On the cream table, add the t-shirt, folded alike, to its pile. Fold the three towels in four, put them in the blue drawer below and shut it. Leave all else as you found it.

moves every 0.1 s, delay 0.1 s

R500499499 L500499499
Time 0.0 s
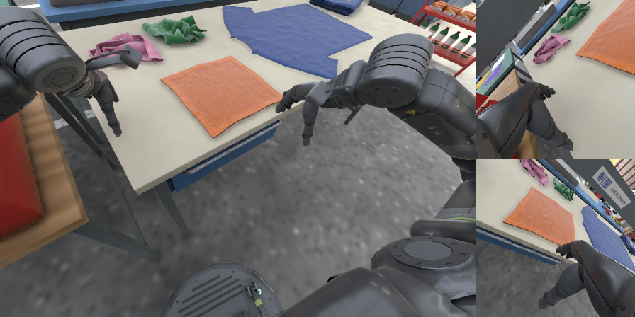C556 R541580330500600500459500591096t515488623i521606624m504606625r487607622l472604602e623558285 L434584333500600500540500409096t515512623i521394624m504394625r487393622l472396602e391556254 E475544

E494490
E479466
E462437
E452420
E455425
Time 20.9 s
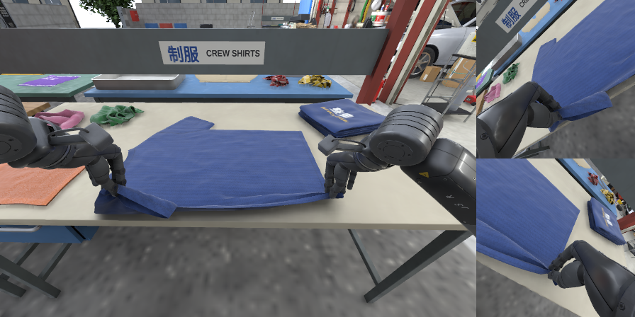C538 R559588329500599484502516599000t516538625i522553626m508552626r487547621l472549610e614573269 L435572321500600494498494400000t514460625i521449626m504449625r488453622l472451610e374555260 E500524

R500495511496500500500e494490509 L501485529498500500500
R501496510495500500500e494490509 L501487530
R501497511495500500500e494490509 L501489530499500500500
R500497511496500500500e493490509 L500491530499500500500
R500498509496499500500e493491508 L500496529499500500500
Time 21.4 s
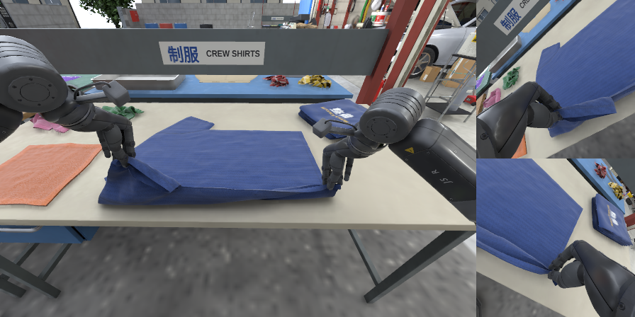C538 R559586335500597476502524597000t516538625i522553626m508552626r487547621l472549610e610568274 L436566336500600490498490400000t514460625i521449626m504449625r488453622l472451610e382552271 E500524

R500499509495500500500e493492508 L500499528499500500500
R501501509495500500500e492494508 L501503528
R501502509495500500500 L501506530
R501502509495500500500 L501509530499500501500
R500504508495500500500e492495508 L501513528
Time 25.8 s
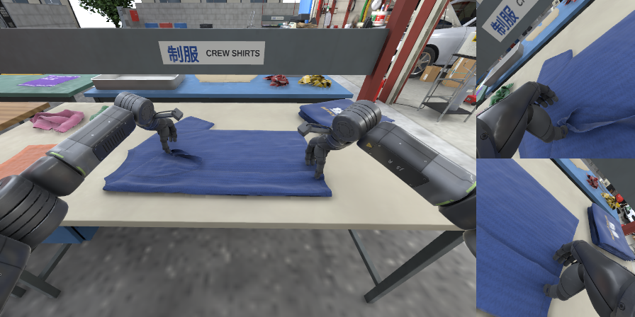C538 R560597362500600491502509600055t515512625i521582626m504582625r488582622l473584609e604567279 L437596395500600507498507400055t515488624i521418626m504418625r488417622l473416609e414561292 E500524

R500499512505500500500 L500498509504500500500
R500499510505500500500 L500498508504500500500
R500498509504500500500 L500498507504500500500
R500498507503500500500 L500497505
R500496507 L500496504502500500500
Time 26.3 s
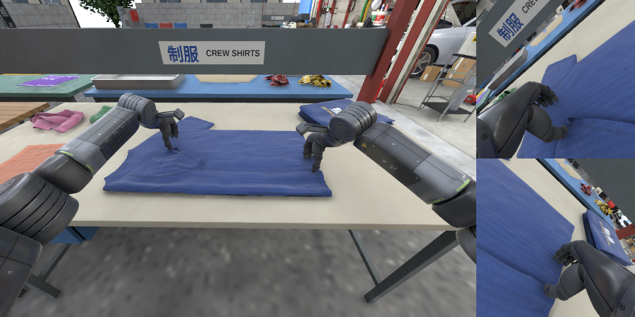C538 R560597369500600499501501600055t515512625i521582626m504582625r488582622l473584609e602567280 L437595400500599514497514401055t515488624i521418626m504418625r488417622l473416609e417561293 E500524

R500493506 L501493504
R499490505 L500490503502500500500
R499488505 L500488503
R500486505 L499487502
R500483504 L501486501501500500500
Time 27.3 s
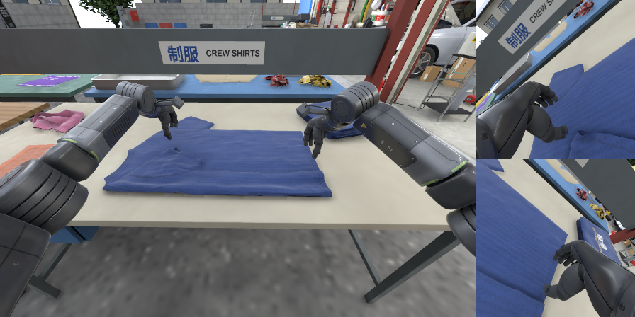C538 R560587374500600500501500600055t515512625i521582626m504582625r488582622l473584609e598562284 L438587404500598517497517402055t515488624i521418626m504418625r488417622l473416609e422556295 E500524

L500498498
hold
hold
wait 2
L499499497
hold
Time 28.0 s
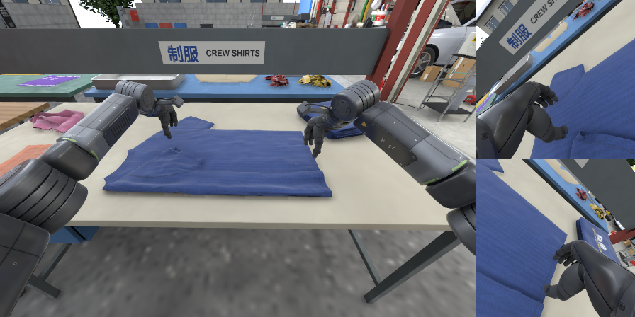C538 R560587374500600500501500600055t515512625i521582626m504582625r488582622l473584609e598562284 L437586404500598518497518402055t515488624i521418626m504418625r488417622l473416609e421556295 E500524

hold
hold
B502500500
B508499500
B518498499
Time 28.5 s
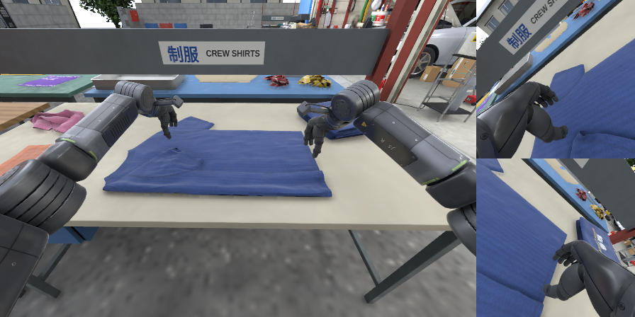C538 R560586374500600500502500600055t515512625i521582626m504582625r488582622l473584609e598562285 L437586404500598518498518402055t515488624i521418626m504418625r488417622l473416609e421556296 E500524

B528497499
B536496498
B542495498
B548495498
B552494498
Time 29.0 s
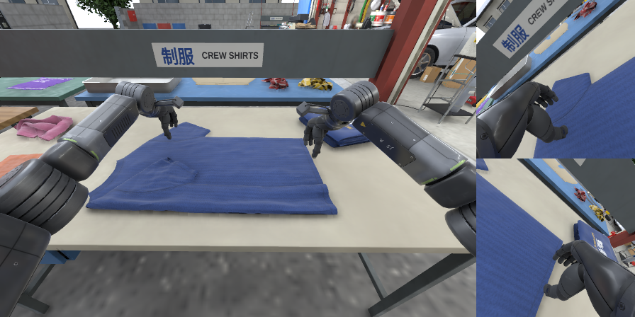C538 R560587374500600500501500600055t515512625i521582626m504582625r488582622l473584609e598562284 L437586404500598517498517402055t515488624i521418626m504418625r488417622l473416609e422556295 E500524

B554494498
B554494498
B553494498
B551494498
B546495498
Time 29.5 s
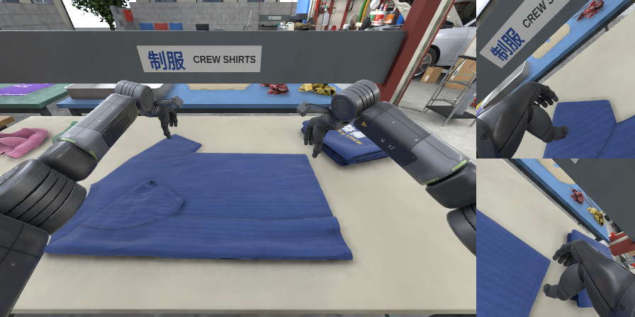C539 R560587374500600500502500600055t515512625i521582626m504582625r488582622l473584609e598562283 L437586403500598517497517402055t515488624i521418626m504418625r488417622l473416609e421556294 E500524

B540496498
B532497499
B525497499
B516498499
hold
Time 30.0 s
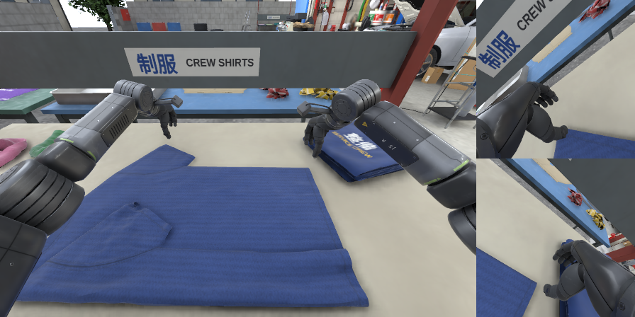C539 R560587373500600500502500600055t515512625i521582626m504582625r488582622l473584609e598561283 L437586403500598517498517402055t515488624i521418626m504418625r488417622l473416609e421555294 E500524

hold
hold
L500499497
hold
hold
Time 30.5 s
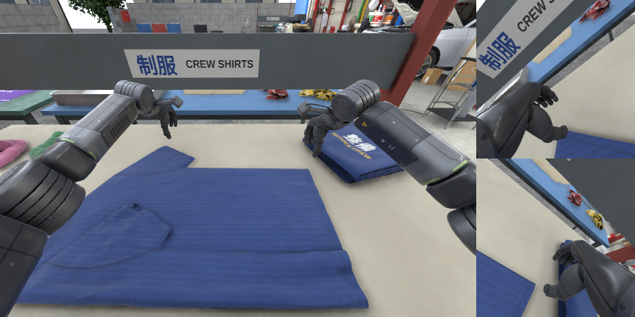C538 R560587374500600500501500600055t515512625i521582626m504582625r488582622l473584609e598562284 L437586404500598518497518402055t515488624i521418626m504418625r488417622l473416609e421556295 E500524

hold
hold
hold
hold
hold
R496500494 L497500494499500500500
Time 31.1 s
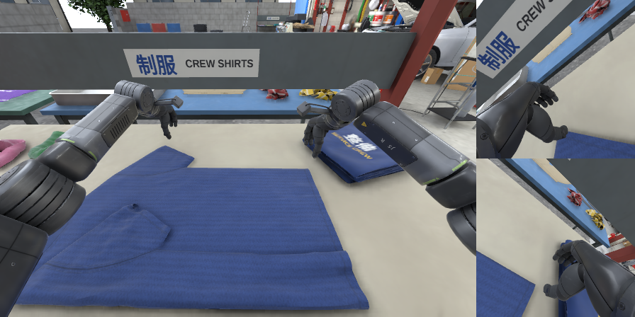C538 R560587374500600500502500600055t515512625i521582626m504582625r488582622l473584609e598562284 L437586403500598518498518402055t515488624i521418626m504418625r488417622l473416609e421556295 E500524

R493501488 L493502490497500500500
R489504483 L489505486495499500500
R487507480500499500500 L488507484494499500500
R487511481 L488510485494499500500
R489512483 L489512487493499500500
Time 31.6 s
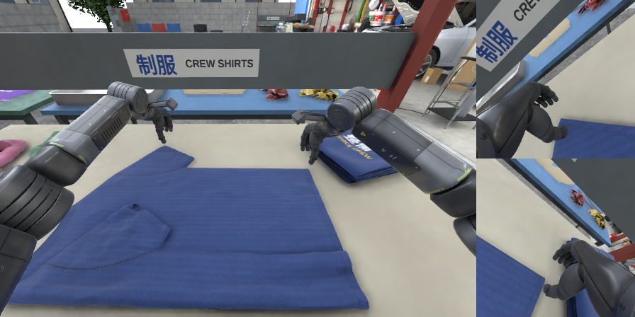C538 R555590366500600500501500600055t515512625i521582626m504582625r488582622l473584609e601564281 L432590397500600509499509400055t515488624i521418626m504418625r488417622l473416609e415558293 E500524

R491513486 L492513489493499500500
R493514489 L494514491494499500500
R496515492 L495516492496500500500
R497517495 L496518493497500500500
R499515497 L497515495
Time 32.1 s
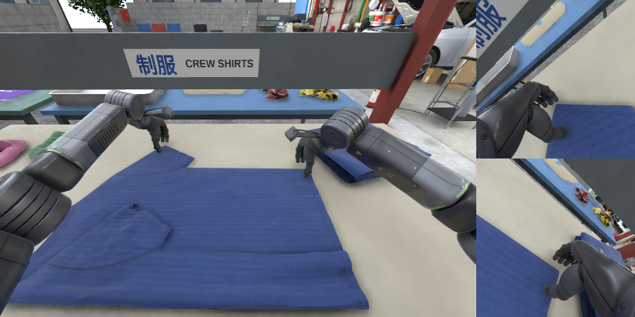C538 R552598361500600500501500600055t515512625i521582626m504582625r488582622l473584609e603569279 L429598393500600500500500400055t515488624i521418626m504418625r488417622l473416609e414561292 E500524

R499512498500499500500 L499511497
R500506498 L500506498
hold
hold
hold
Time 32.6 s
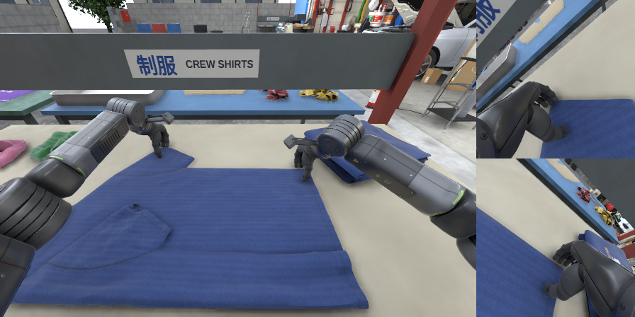C538 R552601361500600500500500600054t515513624i521582626m504582625r488582622l473584609e603570279 L429601393500600500500500400055t515488624i521418626m504418625r488417622l473416609e413563292 E500524

R500502498t500502500i500497500m500497500r500497500l500497500 L500501497t500497501i500503500m500503501r500503500l500503500
R500502497t500505500i500495500m500495500r500495500l500495500 L500501496t500495501i500505500m500505501r500505500l500505500
R500502496m500495500r500495500l500495500 L500502496t500495500m500505500l500505500
R500502496t500504500i500495500m500495500r500495500l500495500 L500502496t500496500i500505500m500505500r500505500l500505500
R500502496t500504500i500494500m500495500r500495500l500495500 L500502495t500496500i500505500m500505500r500505500l500505500
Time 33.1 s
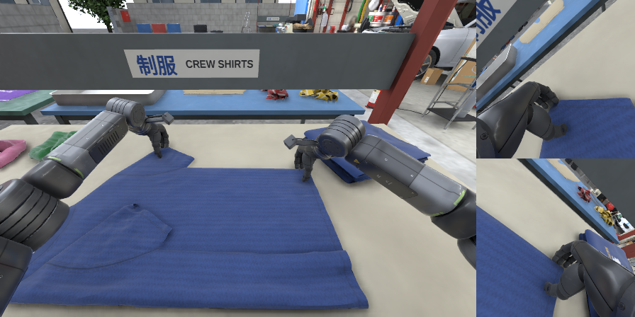C538 R551601361500600500500500600045t515516624i521577626m504576625r488577622l473578609e604570279 L429601392500600500500500400046t515484624i521423626m504423625r488422622l473422609e412563292 E500524

R500502496t500504500i500494500m500495500r500495500l500495500 L500502495t500496500i500505500m500505500r500505500l500505500
R500502496i500494500m500495500r500495500l500495500 L499502496t500496500i500506500m500505500r500505500l500505500
R500502496t500504500i500494500m500495500r500495500l500495500 L500502496t500496500i500506500m500505500r500505500l500505500
R500502496i500493499m500495500r500495500l500495500 L500502496t500496500i500506500m500505500r500505500l500505500
R500502496t500504500i500493499m500495500r500495500l500495500 L500502495t500496500i500506500m500505500r500505500l500505500
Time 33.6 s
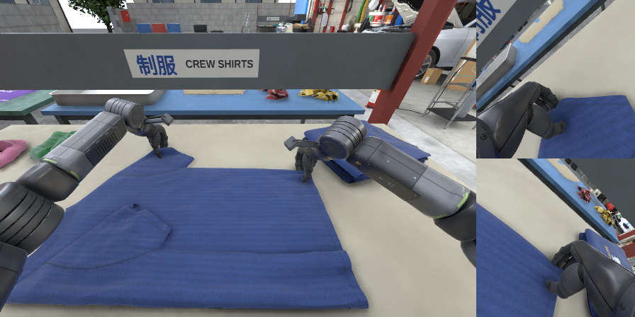C538 R551601359500600500500500600033t514521624i521568626m504569625r488570622l472571609e605570278 L429601391500600500500500400033t514478624i521431626m504430625r488430622l472429609e410564291 E500524

R501502496i500494500m500495500r500495500l500495500 L499502495t501495500i500506500m500505500r500505500l500505500
R501502496t501503500m500495500r500495500l500495500 L499502496t501496500i500506500m500505500r500505500l500505500
R500502496t501503500i500496500m500495500r500495500l500495500 L499502496t500496500i500506500m500505500r500505500l500505500
R500502496t500503501i500494500m500495500r500495500l500495500 L500502496t500496500i500506500m500505500r500505500l500505500
R500502496t500503501m500495500r500495500l500495500 L500502496t500496500i500506500m500504500r500505500l500505500
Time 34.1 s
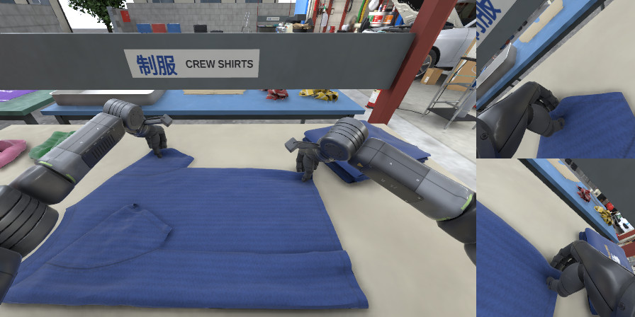C538 R551601358500600500500500600018t515527624i521559625m504561625r488561622l472563609e606570277 L429601389500600500500500400017t515471624i521441626m504439625r488438622l472437609e408565290 E500524

R500502496t500503501i500495500m500495500r500495500l500495500 L500502496t500496500i500506500m500504500r500505500l500505500
R500503496t500504500i500494500m500495500r500495500l500495500 L500502496t500496500i500506500m500504500r500505500l500505500
R500503495t500505500i500494500m500495500r500495500l500495500 L499502496t500495500i500507499m500504500r500505500l500505500
R501503495t500505500i500494499m500495500r500495500l500495500 L499502495t500495500i500507499m500504500r500505500l500505500
R501503496t500504500i500494498m500495500r500495500l501495500 Lt500495500i500506498m500504500r500505500l501505500
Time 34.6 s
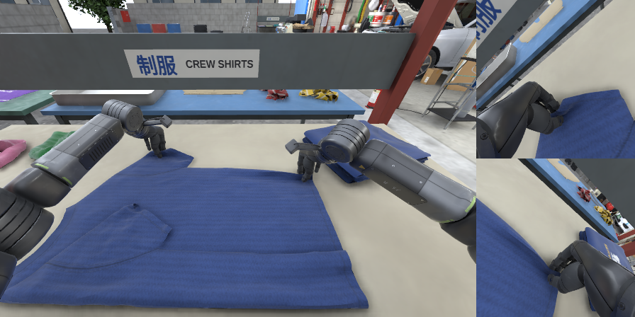C538 R551601356500600500500500600003t515534624i522552626m504553626r488553622l472555609e607571277 L429601387500600500500500400004t515466624i521449626m504445625r488446622l472445609e406565289 E500524

Rt500504500m500495499r500495500l501495500 L500502497t500495500m500505500r500505500l501505500
Rt500505500m500494499r500495500l500496500 Lt500494500i500503499m500505500r500505500l501504500
Rt501507498i499495498m500497498l500497500 Lt501499500i500501500m500505500r500505500l500503500
Rt503525490i497485494m500493496 Lt501499499m500506499
Rt506539479i496476489m501488493 Lt502479493i498511496m500506497
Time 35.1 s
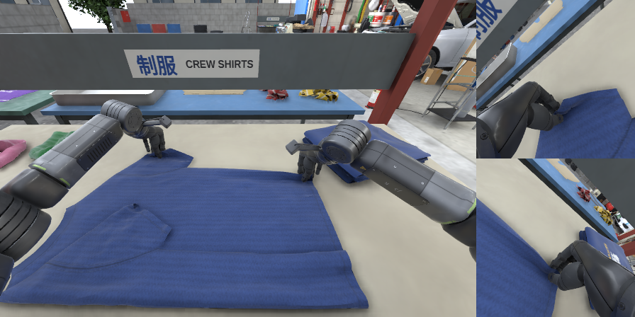C538 R551601356500600500500500600000t515537624i521552626m504550625r488547622l472549609e607571277 L429601387500600500500500400001t514465625i522448626m504450626r488453622l472451609e405565289 E500524

Rt507543474i498473486m501487493 Lt505463483i497520491m501509495
Rm502487493 Lt507452472i497526486m501511492
Rt507543474
R500502499i497473485m500486492 Lm500513492
Rt507543474i497472485
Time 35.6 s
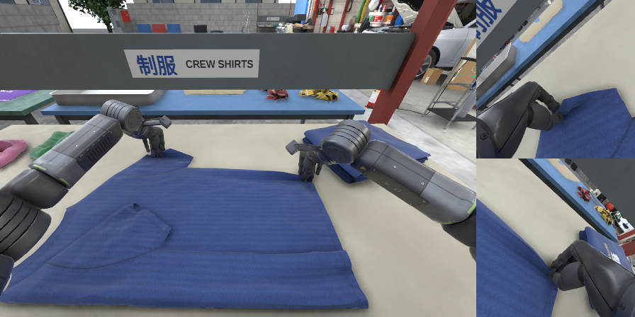C538 R551601356500600500500500600000t515538624i521551626m503549625r488547622l472549609e607571277 L429601387500600500500500400000t515462625i522449626m507448626r488453622l472451609e405565288 E500524

R500502499
Rm501486492 Lt507454473i496528486m501514493
Lt507455472
Lt507455472
Lt508454472i496529485m502514493
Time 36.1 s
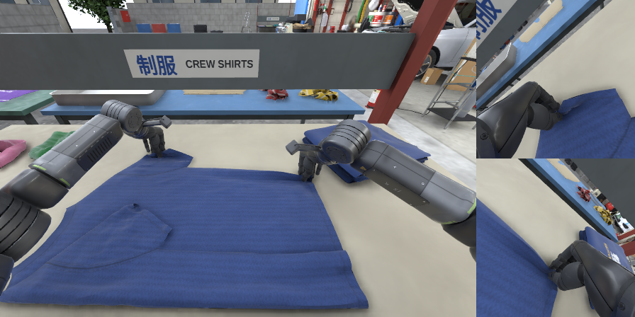C538 R551601355500600500500500600000t515538624i521551626m503548625r488547622l472549609e607571276 L429601387500600500500500400000t514461624i522448626m503450625r488454622l472451609e405565288 E500524

hold
hold
Lt507454472
hold
hold
Lm500515492
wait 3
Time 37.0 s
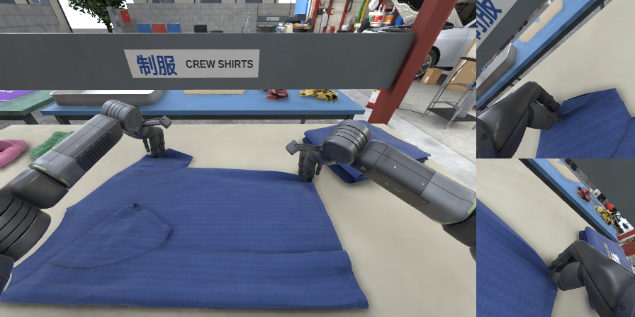C538 R551601355500600500500500600000t515538624i521551626m503548625r488547622l472549609e607571276 L429601387500600500500500400000t514461625i522448626m504450626r488454622l472451609e405565288 E500524

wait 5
R500499498 L499495497
R500496497 L499488494
R500491496 L500477490e491489496
R500486495 L501469486
R500484493 L500466484
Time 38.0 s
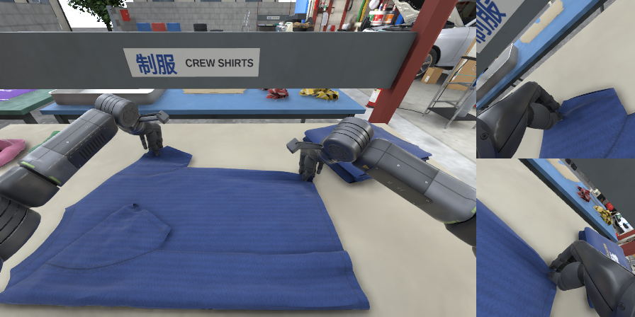C539 R551598354500600500500500600000t515538624i522551626m503548625r488547622l472549609e607569276 L429593383500600500500500400000t514461625i522448626m504449626r488454622l472451609e402561286 E500524

R500486493 L500469482
R500488494 L501473482
R500490494 L501475481
R501491493501500500500 L500478480
R501491491502500500500 L499480478
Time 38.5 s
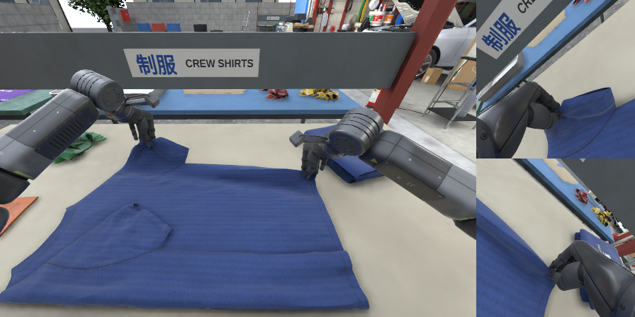C538 R551592351500600500500500600000t515538624i522551626m503548625r488547622l472549609e609567275 L429579374500600500500500400000t514461625i522448626m504449626r488454622l472451609e395557283 E500524

R500492490503500500500 L500481475
R500493489503500500500 L501480473
R500493489503500500500 L500481471
R500493488504500500500 L500482469e485495486
R500494488504500500500 L500484468e485494486
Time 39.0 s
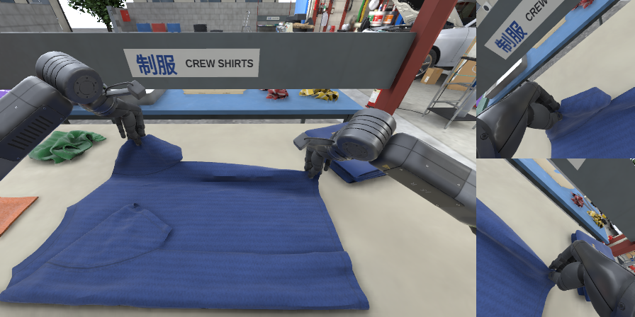C538 R551589346500600506500494600000t515538624i522551626m503548625r488547622l472549609e612566272 L428570360500600500500500400000t514461625i522448626m504449626r488454622l472451609e388555277 E500524

R500495487504500500500 L500486467e486495486
R501496487503500500500 L500489467e486498485
R500496488503500500500 L501490468
R501498489504500500500 L500495469
R501499489504500500500 L500498469
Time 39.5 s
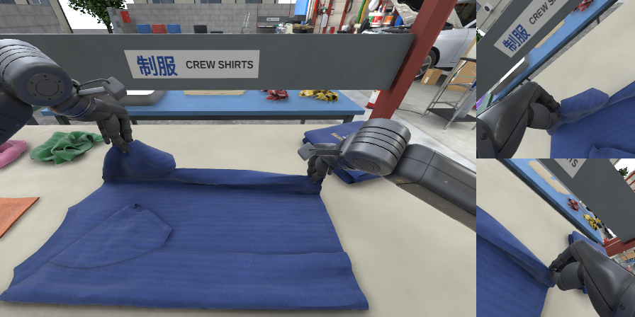C538 R552588341500599513500487599000t515538624i522551626m503548625r488547622l472549609e615567269 L428565344500600500500500400000t514461625i522448626m504449626r488454622l472451609e380554269 E500524

R500500489504500500500 L500502469
R500501490504500500500 L501505468
R500503490503500500500 L500509468
R500503490503500500500 L500511468
R500503490504500500500 L500514469
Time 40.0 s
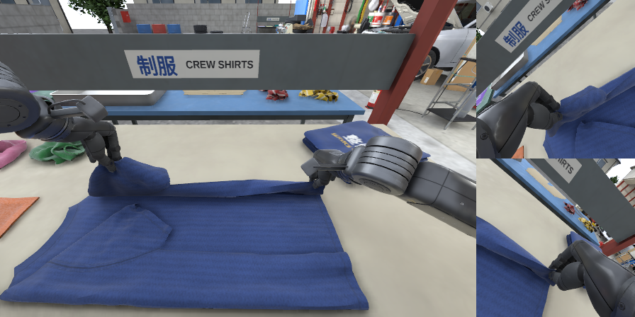C538 R551589337500598519500481598000t515538624i522551626m503548625r488547622l472549609e618568266 L428568330500600500500500400000t514461625i522448626m504449626r488454622l472451609e375556261 E500524

R500504490504500500500 L501515469
R500505491504500501500 L501515471
R500505491504500500500 L500516473
R500505491503500500500 L500517475
R500506491503500500500 L500519476
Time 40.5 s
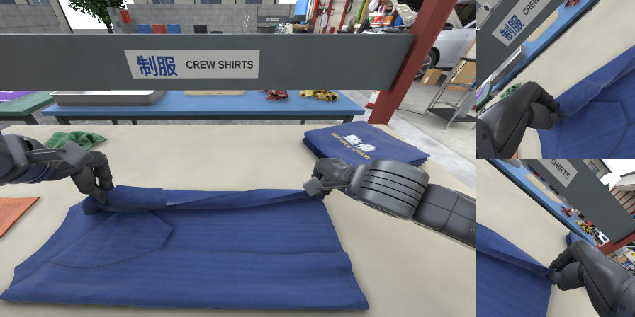C538 R551591332500596526500474596000t515538624i522551626m503548625r488547622l472549609e621570261 L428578314500600500500500400000t514461625i522448626m504449626r488454622l472451609e367558247 E500524

R500507492504500500500 L500521477
R500508492504500500500 L501523478
R500508493503500500500 L501525479
R501508493503500500500 L500526481
R500506494503500500500 L500522485
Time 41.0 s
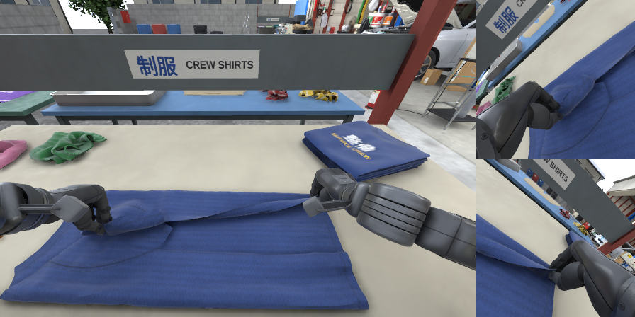C538 R551596329500595532500468595000t515538624i522551626m503548625r488547622l472549609e623572258 L428591303500600500500500400000t514461625i522448626m504449626r488454622l472451609e363559235 E500524

R500504495502500500500 L500516489
L500508494
R500501499 L500502498
hold
hold
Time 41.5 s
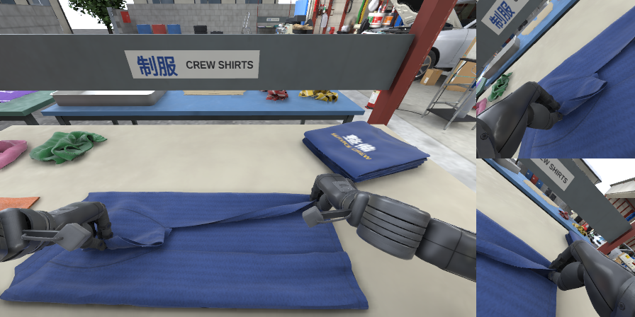C538 R551597328500594534500466594000t515538624i522551626m503548625r488547622l472549609e623573257 L428595301500600500500500400000t514461625i522448626m504449626r488454622l472451609e363558232 E500524

hold
hold
hold
L501499500
L501499501
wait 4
L500499499
hold
hold
hold
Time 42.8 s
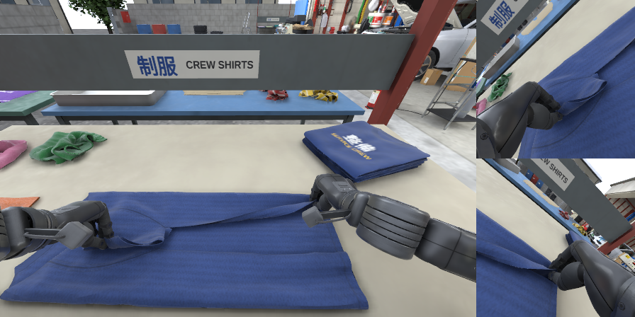C538 R551597328500594534500466594000t515538624i522551626m503548625r488547622l472549609e623573257 L428595301500600500500500400000t514460625i522448626m504449626r488454622l472451609e363559232 E500524

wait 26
R501499498499500500500t506542475m502487493 L500499497499500500500t507455473r500499500
R501499496496500500500t504531484i498483492m501496496r499507501l498507501 L500499495497500500500t505468483i498518491m501506495r499492501l498493501
R501498494494500500500t501502498i500507500m500517501r499518502l497521502 L500499493495500500500t501499498i499494500m500487500r499480502l497479502
R500498492492500500500t500477501i500526500m500527501r498532500l499529501 L501499491494500500500t501524500i500476500m500475501r499470502l499471501
R500499491491500500500t500471501i500526500m501531501r501525499l502527499 L501499490494500500500t501531501i501472499m500472500r500473499l502473499
R500499490491500500500t500471501i500523498m501519499 L500499490493500500500t501530500i501475498
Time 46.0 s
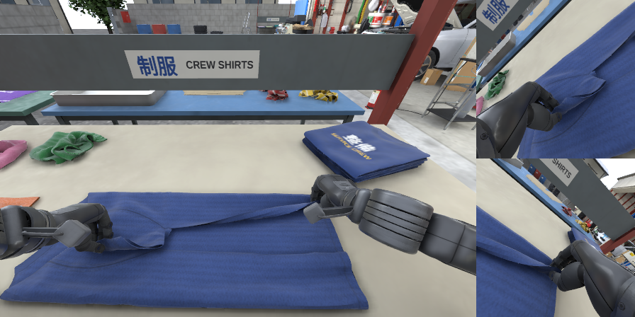C538 R551597325500597525500475597022t515530624i521566627m503568626r486571623l470573611e623571258 L428595298500600492500492400022t515470624i521434627m504432626r487429624l470427611e363558233 E500524

R500499489491500500500t500488500i500511499m500509499r501507499l502508498 L500499490493500500500t500513500i500489499r501492498l502492498
R501499489492500500500t500497500i500504499 L501499490493500500500t500502500i500498500
R501499488494500500500t500501500m500501500 L501499490494500500500
R501499487496500500500 L500499489495500500500t500498500
R500499486496500500500 L500499488495500500500
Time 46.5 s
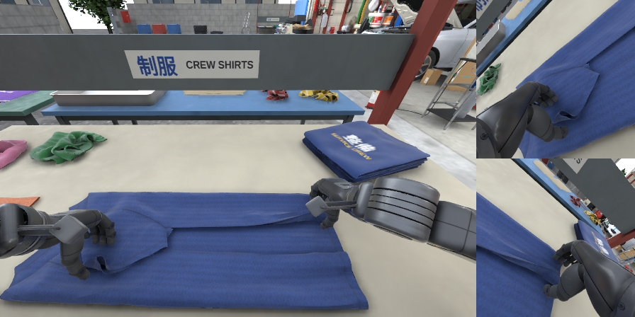C538 R551598319500599511500489599056t515511624i521582625m504582625r487582622l472584609e623570259 L428595292500598481500481402056t515489625i521418626m504418625r488417622l472416609e363558234 E500524

R500499485496500500500 L500498488495500500500
R500499485496500500500 L500498488495500500500
R501499486497500500500 L500497488495500500500
R501499486497500500500 L501497490495500500500
R500500487496500500500 L501497491495500500500
